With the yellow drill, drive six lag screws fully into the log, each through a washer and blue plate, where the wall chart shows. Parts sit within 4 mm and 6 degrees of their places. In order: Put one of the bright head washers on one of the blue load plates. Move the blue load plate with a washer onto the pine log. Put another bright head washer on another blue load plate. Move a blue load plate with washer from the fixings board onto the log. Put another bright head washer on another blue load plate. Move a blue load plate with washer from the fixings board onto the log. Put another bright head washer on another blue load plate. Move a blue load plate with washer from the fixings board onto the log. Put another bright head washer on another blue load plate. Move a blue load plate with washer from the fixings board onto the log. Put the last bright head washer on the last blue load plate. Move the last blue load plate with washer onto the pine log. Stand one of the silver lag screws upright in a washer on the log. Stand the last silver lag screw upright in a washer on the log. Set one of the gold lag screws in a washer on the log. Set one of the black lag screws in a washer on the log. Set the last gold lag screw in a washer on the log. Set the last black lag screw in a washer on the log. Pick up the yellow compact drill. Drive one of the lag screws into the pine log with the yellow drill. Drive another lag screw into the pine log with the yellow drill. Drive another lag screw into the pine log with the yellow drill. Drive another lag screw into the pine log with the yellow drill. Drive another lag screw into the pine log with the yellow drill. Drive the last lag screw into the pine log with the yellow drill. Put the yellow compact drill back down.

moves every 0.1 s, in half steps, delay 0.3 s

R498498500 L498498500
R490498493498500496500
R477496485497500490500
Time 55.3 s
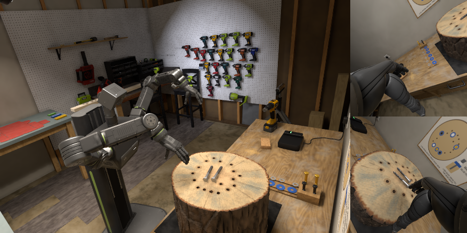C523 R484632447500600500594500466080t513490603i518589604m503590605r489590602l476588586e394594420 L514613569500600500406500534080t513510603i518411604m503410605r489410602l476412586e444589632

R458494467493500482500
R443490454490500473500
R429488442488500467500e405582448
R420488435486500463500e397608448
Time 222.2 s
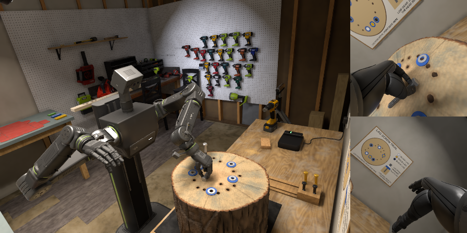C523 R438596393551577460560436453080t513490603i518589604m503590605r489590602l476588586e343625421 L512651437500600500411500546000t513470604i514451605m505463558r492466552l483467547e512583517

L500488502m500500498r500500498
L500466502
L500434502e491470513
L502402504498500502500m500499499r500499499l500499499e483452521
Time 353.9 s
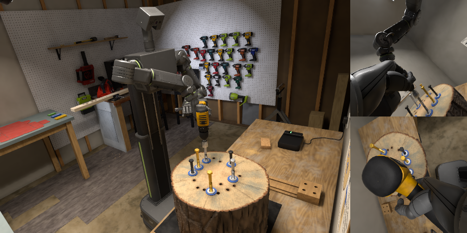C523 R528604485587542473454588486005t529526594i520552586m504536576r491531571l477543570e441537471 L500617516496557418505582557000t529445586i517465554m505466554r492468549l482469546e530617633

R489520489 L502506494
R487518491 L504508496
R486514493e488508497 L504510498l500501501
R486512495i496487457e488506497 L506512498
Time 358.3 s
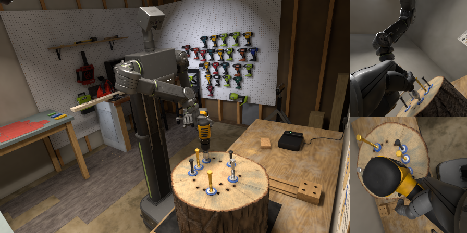C523 R528618484588541474455589488005t528526594i520552586m504536576r492531571l476544569e443546471 L500632515497557418505582557000t529445586i517465554m505466554r492468549l481468546e510622638

Rt497542480l505492467
Rl505491468
Ri496486457l505491467
Rl504492467
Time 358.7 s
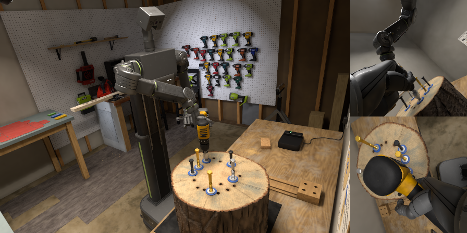C523 R528618484588540472456589489005t529526594i520552586m504536575r492530571l477543569e443546471 L501632515496557418505582557000t529445586i517465554m505466554r492468549l481468546e510622638

Rl505491468
Rl504492467
Rl505491468
Rl504492467 Ll500501500
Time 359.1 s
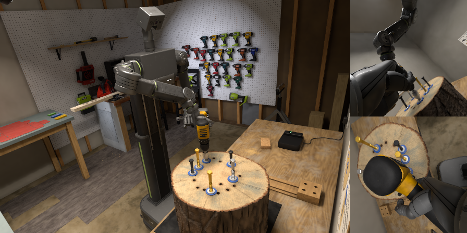C523 R528618484588539472457589488005t529526594i520552586m504536575r492530571l477543569e443546471 L500632515496557418504582557000t529445586i517465554m505466554r492468549l481468546e509622638

Rm500501466l505491468
Rl505492467
Rl505491468
Rl505491467
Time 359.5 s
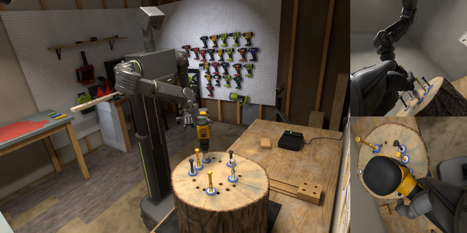C523 R528618484588539472457589489005t529526594i520552586m504536575r492530571l477543569e443546471 L500632515496557418504582557000t529445586i517465554m505466554r492468549l481469546e509622638

Rl506490468 Ll500499500
Rl505491468
Rl505492467
Rl505491468
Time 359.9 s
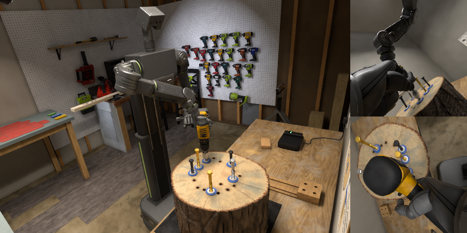C523 R528618484588539472457589488005t529526594i520552586m504536575r492530571l476543569e443546471 L500632515496557418504582557000t529445586i517465554m505466554r492468549l481469546e509622638

Rl504492467
Rl505491468
Rm499501466l504492467
Rl505491468
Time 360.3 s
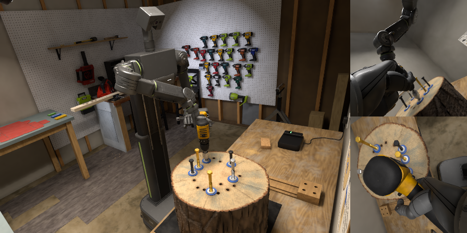C523 R528618484588539472457589488005t529526594i520552586m504536575r492530571l476543569e443546471 L500632515496557418504582557000t529445586i517465554m505466554r492468549l481468546e509622638

R490494507l504492467 L500500502
R490496507l505491468 L500502502
Rl505491467 Ll500501500
R490496507i496486457l506490468 L502504502
